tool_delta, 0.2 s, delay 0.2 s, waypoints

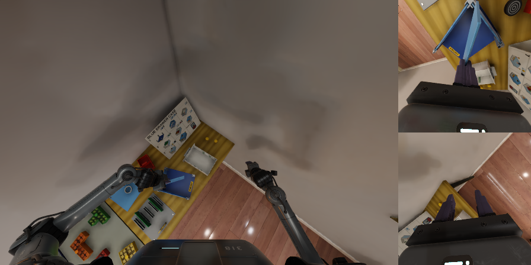R 311 847 100, 9 93 36, 26 33 -91, 48. L -187 840 20, 29 96 -3, -31 12 94, 2. Base. Head 0 69. Camera 1846, 0 93 36, 100 0 0

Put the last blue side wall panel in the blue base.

R500500500500500498500 L447545525511482561498 B500500500 E498500
